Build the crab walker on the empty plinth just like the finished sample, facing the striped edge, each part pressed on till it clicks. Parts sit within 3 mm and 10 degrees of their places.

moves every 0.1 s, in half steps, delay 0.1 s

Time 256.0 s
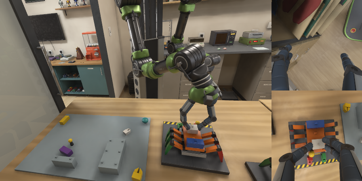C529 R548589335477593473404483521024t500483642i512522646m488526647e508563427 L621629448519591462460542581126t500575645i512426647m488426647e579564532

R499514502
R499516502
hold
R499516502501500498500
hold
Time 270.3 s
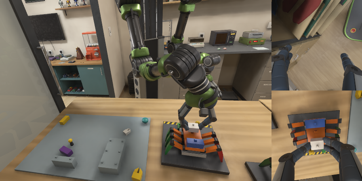C529 R547587334496600502402495520027t500479644i512523646m488523646e507559414 L621629448519591462460542581126t500575645i512426647m488426647e579564532

R501510503497500501500
R500508504
R500506504
R499508502500500500500
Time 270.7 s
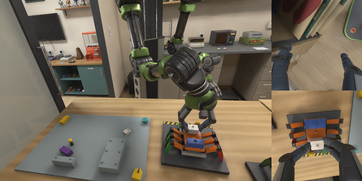C529 R547589334495600501402495520027t500479644i512523646m488523646e507559415 L621629448519591463460542581126t500575645i512426647m488426647e579564532

R499508502
hold
hold
hold
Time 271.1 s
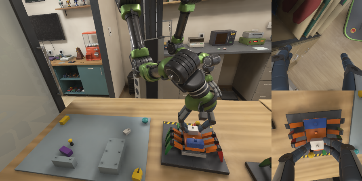C529 R547590334495600501402495520027t500479644i512523646m488523646e507559415 L621629448519591462460542581126t500575645i512426647m488426647e579564532

hold
R499508502
R499518502
R499524502
R499528502
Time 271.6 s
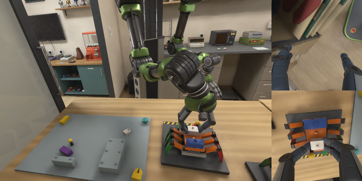C529 R547591334495600501402495520027t500479644i512523646m488523646e507559416 L621629448519591462460542581126t500575645i512426647m488426647e579564532

R499530502
R499526502t500533482i500472489m500471488
R499514502
R499502502
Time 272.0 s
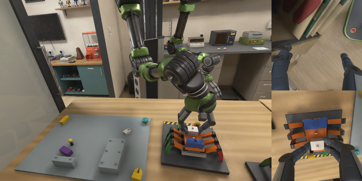C529 R547591334495600500402495520027t500479644i512524646m488523646e507559416 L621629449519591462460542581126t500575645i512426647m488426647e579564532

R497494501
R499492502
R499492502
hold
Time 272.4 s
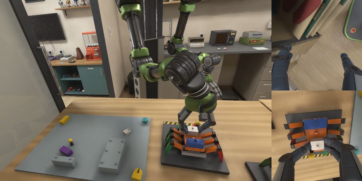C529 R547591334495600501402495520027t500479644i512524646m488523646e507559415 L621629448519591463459542581126t500575645i512426647m488426647e579564532

R499492502
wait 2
R499496502t500517493i500485495m500484495
R499498502t500501500i500499500m500499500
Rt500499500i500501500m500501500
Rt500498500i500503500m500503500
